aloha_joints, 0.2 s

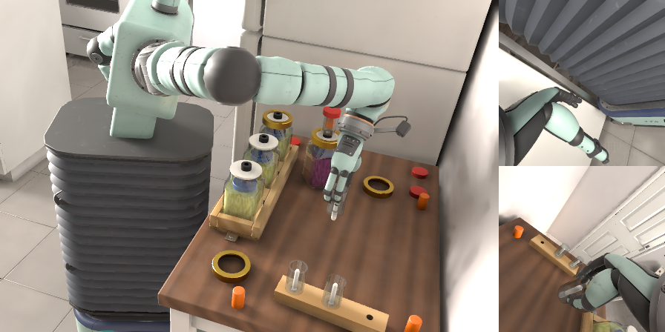R joints 118 91 -111 102 -143 140 -82, 434 -473 976, 1 -1 -100, -59 -81 0, 27, tips 13 18 104, 18 57 105, 3 59 105. L joints -44 24 -6 97 96 -40 -96, 53 285 513, 0 0 -100, -65 76 0, 81, tips 13 10 103, 18 -89 104, 3 -89 105. Torso joints 181. Base. Camera 183 -1212 1521, 9 83 -55, 100 -5 8
[-0.759, 0.414, -0.102, 1.698, 1.673, -0.698, -1.672, 1.00, 0.013, 0.010, 0.103, 0.018, -0.089, 0.104, 0.003, -0.089, 0.105, 2.060, 1.596, -1.939, 1.775, -2.497, 2.450, -1.424, 0.34, 0.013, 0.018, 0.104, 0.018, 0.057, 0.105, 0.003, 0.059, 0.105, 0.181, 0.000, 0.000, 0.000]

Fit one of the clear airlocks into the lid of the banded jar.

[-0.760, 0.415, -0.101, 1.699, 1.673, -0.698, -1.672, 1.00, 0.013, 0.010, 0.103, 0.018, -0.089, 0.104, 0.003, -0.089, 0.105, 2.164, 1.535, -1.972, 1.908, -2.405, 2.522, -1.286, 0.16, 0.014, 0.032, 0.101, 0.017, 0.049, 0.103, 0.003, 0.054, 0.103, 0.181, 0.000, 0.000, 0.000]
